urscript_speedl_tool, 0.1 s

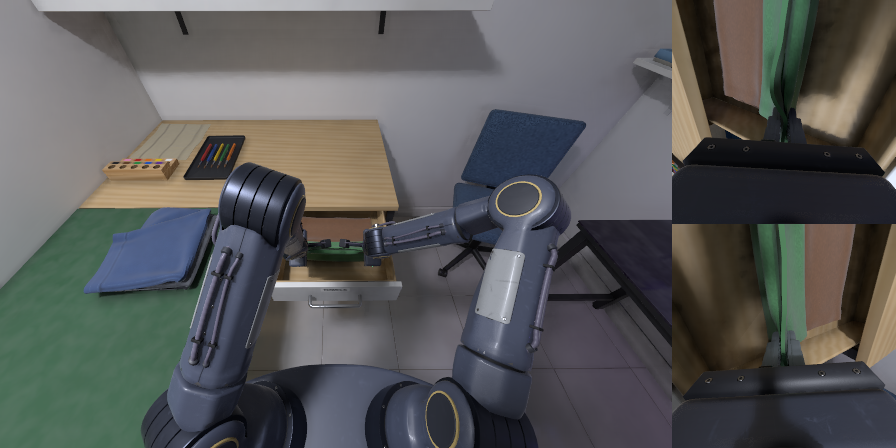R 109 699 488, 0 87 50, 0 -50 87, 9. L -114 699 486, 0 87 49, 1 49 -87, 9. Base. Head 0 49. Camera 1462, 0 75 66, 100 0 0

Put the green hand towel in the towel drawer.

speedl(in_tool([0.001, -0.080, 0.032, 0.35, 0.00, 0.01]), a=5) # right
rq_move(245) # right
speedl(in_tool([-0.003, 0.076, 0.036, -0.34, 0.00, 0.00]), a=5) # left
rq_move(245) # left
set_base([0.000, 0.000, 0.00])
set_head([0.00, 0.00])
